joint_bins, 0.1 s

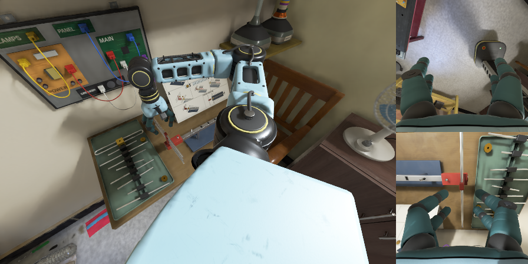R joints 89 86 -88 124 91 -93 -22, 365 -343 993, -5 -1 -100, 50 87 -3, 46, tips 19 -31 131, 19 31 131, -19 30 131, -19 -30 131. L joints -66 77 94 122 100 -115 111, 304 440 1112, 0 0 -100, 0 -100 0, 112, tips 19 66 131, 19 -66 131, -19 -66 131, -19 66 131. Torso joints 723. Base. Head -66 52. Camera 82 -68 1416, 25 -56 -79, -91 -41 0

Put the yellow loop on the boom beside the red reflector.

132 116 123 116 125 131 128 105 128 128 128 128 128 128 128 128 128 128 128 128 128 128 128 128 128 128 128 255 128 128 128 128 128 128 128 128 128 128 128 128 128 128 128 128 128 128
